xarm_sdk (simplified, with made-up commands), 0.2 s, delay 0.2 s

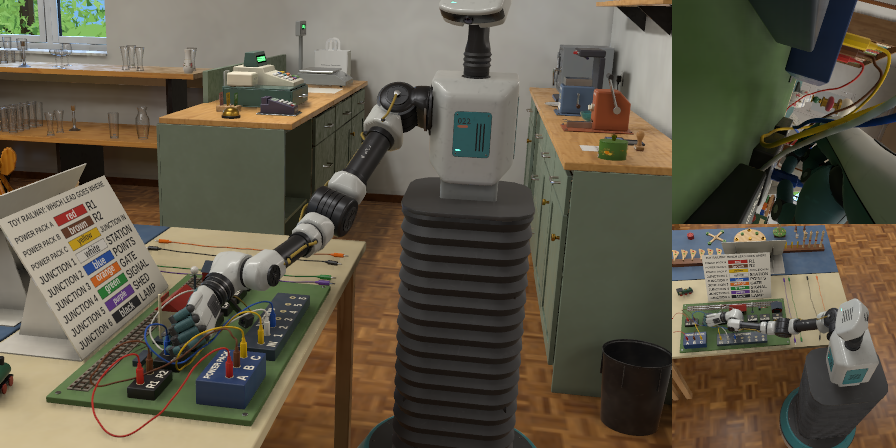R 708 -525 804, 52 -73 -44, 82 57 1, 0, tips 15 36 105, 18 57 108, 6 46 63, -11 43 56, -22 42 51. Base. Camera 1975 26 1416, -95 -17 -26, -19 98 2
arm.set_servo_cartesian([707.6, -524.9, 803.7, 178.6, 63.8, 123.8])
arm.set_gripper_position(0)
arm.move_thumb(15.4, 36.4, 105.2)
arm.move_index(18.5, 57.0, 107.7)
arm.move_middle(6.5, 45.6, 62.9)
arm.move_ring(-10.5, 43.3, 55.8)
arm.move_little(-21.9, 41.9, 51.0)
base.move(0.0, 0.0, 0.0)

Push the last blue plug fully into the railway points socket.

arm.set_servo_cartesian([708.2, -525.7, 805.2, 181.3, 63.6, 125.7])
arm.set_gripper_position(32)
arm.move_thumb(15.5, 32.9, 106.2)
arm.move_index(18.4, 60.4, 107.7)
arm.move_middle(6.5, 45.6, 63.0)
arm.move_ring(-10.8, 43.5, 55.4)
arm.move_little(-21.4, 41.8, 51.0)
base.move(0.0, -0.1, 0.0)
